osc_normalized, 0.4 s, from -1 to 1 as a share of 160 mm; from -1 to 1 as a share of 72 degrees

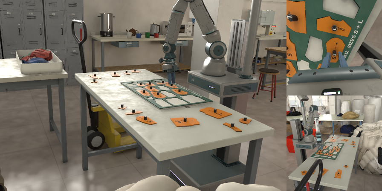R 295 -122 859, -6 16 -98, -95 -32 1, 25. Base. Camera 1275 1430 1329, -43 -85 -30, -90 44 4

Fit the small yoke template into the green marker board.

[0.096, -0.351, 0.140, -0.013, -0.006, 0.080, 0.43, 0.000, 0.000, 0.000]
